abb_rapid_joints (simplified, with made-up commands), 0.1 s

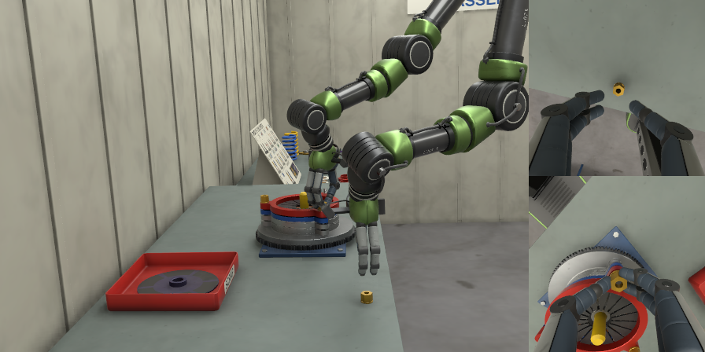R joints -37 40 34 -11 -108 -17, 524 93 126, 5 6 -100, 58 81 8, 9, tips 0 -14 144, 12 12 145, -12 14 146. L joints 37 6 79 31 -102 64, 424 419 81, -1 8 -100, 15 -99 -9, 34, tips 0 26 146, 12 -26 146, -12 -25 146. Torso joints 841. Base. Camera 436 1610 519, 15 -97 -20, -99 -14 -6
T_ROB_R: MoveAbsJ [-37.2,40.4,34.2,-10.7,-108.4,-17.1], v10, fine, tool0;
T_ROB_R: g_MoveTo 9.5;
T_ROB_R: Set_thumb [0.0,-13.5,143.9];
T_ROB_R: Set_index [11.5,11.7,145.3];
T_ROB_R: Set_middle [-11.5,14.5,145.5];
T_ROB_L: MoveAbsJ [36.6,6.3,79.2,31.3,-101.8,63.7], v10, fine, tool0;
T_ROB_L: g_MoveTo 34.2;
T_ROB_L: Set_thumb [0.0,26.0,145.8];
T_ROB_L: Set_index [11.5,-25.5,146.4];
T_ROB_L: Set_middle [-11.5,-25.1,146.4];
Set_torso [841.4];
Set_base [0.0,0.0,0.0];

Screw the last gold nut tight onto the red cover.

T_ROB_R: MoveAbsJ [-33.7,41.7,31.9,11.7,-107.6,19.7], v1000, fine, tool0;
T_ROB_R: g_MoveTo 0.0;
T_ROB_R: Set_thumb [0.0,18.4,124.7];
T_ROB_R: Set_index [11.5,-12.2,132.8];
T_ROB_R: Set_middle [-11.5,-11.3,132.9];
T_ROB_L: MoveAbsJ [36.7,6.4,79.0,31.3,-101.8,63.7], v10, fine, tool0;
T_ROB_L: g_MoveTo 34.0;
T_ROB_L: Set_thumb [0.0,25.5,145.5];
T_ROB_L: Set_index [11.5,-25.7,146.7];
T_ROB_L: Set_middle [-11.5,-25.7,146.3];
Set_base [0.1,0.0,0.0];
